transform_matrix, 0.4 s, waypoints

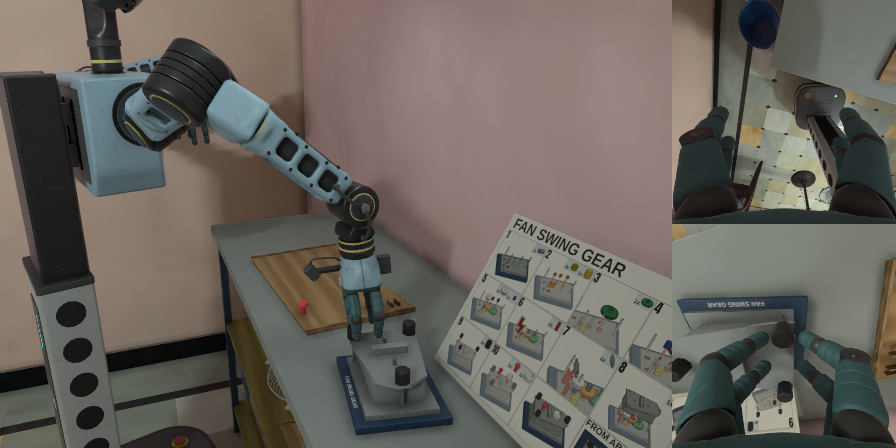R 280 -578 94, 8 -4 -100, 46 89 0, 30, tips 18 -23 131, 19 23 131, -19 22 131, -19 -23 131. L 342 334 297, 0 0 -100, 0 -100 0, 112, tips 19 66 131, 19 -66 131, -19 -66 131, -19 66 131. Base. Camera -240 -1246 555, 54 78 -31, 82 -57 -1
right matrix: -0.883 0.462 0.081 0.280 0.460 0.887 -0.043 -0.578 -0.092 -0.001 -0.996 0.094; gripper: 0.030; thumb: 0.018 -0.023 0.131; index: 0.019 0.023 0.131; middle: -0.019 0.022 0.131; ring: -0.019 -0.023 0.131
left matrix: 1.000 0.000 -0.002 0.342 0.000 -1.000 0.000 0.334 -0.002 0.000 -1.000 0.297; gripper: 0.112; thumb: 0.019 0.066 0.131; index: 0.019 -0.066 0.131; middle: -0.019 -0.066 0.131; ring: -0.019 0.066 0.131
base: 0.000 0.000 0.000

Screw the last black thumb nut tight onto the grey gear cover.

right matrix: -0.890 0.448 0.081 0.280 0.446 0.894 -0.043 -0.578 -0.092 -0.002 -0.996 0.094; gripper: 0.020; thumb: 0.018 -0.013 0.131; index: 0.019 0.018 0.131; middle: -0.019 0.017 0.131; ring: -0.019 -0.018 0.131
left matrix: 1.000 0.000 -0.001 0.342 0.000 -1.000 -0.001 0.334 -0.001 0.001 -1.000 0.298
